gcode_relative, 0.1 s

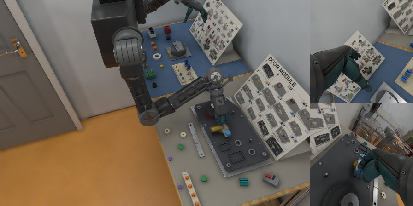R 427 -346 87, 1 -1 -100, 6 -100 1, 16, tips 14 31 124, 24 62 125, 6 62 125, -10 44 56. L 417 252 254, 0 -1 -100, -98 20 0, 96, tips 15 12 123, 21 -106 124, 4 -106 125, -13 -107 122. Base. Camera 109 -1035 1097, 1 64 -77, 99 -10 -8

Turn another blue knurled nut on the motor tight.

T1 G91 G1 X-0.8 Y-0.2 Z-0.7 A-0.2 B0.0 C-4.5 S16.4
T1 M100 (thumb) 0.0 -3.3 0.0
T1 M100 (index) 0.1 1.8 0.2
T1 M100 (middle) -0.2 2.8 0.2
